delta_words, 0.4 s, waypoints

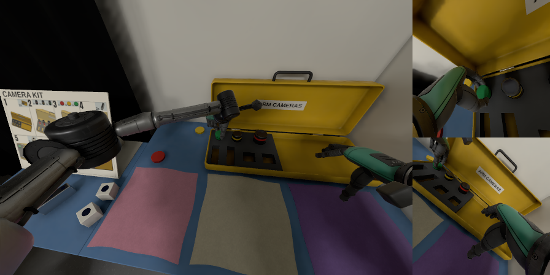R 331 339 204, -2 98 21, -2 -21 98, 96, tips 15 -12 123, 21 106 124, 4 106 125, -13 107 122, -28 104 102. L 47 391 444, 0 100 1, 21 1 -98, 30, tips 15 -24 124, 23 -68 125, 6 -70 125, -10 -43 56, -22 -42 51. Base. Head 8 30. Camera 1207, -2 68 73, 100 3 0

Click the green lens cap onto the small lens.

R away 1 tipaway 0t500500500i500500500r500500500 L right 0 tipaway 0 close 14t503473491i498514496m500512496r500500500l500500500 B500500500 E500500
